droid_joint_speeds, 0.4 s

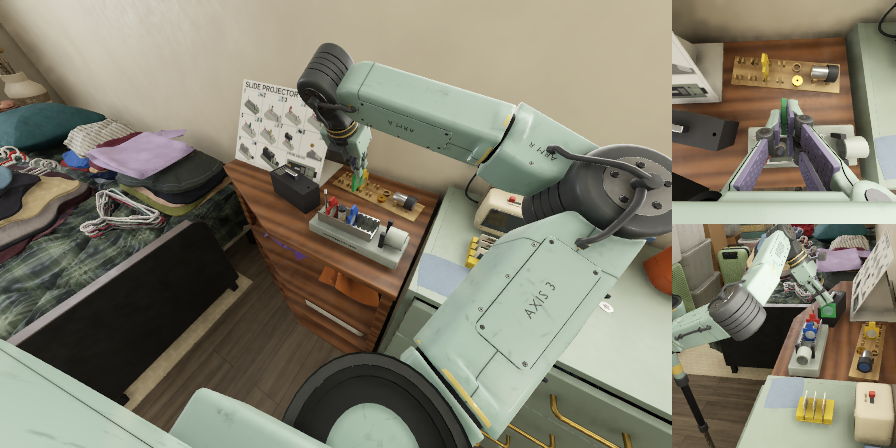R joints 38 113 -70 113 -92 99 90, 711 145 1016, 50 -11 -86, -23 -97 -1, 6. Torso joints 591. Camera 231 27 1321, 65 24 -72, 34 -94 0

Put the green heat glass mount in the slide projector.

[0.36, -0.06, 0.29, 0.52, 0.18, 0.05, 0.13, 1.00, 0.000]
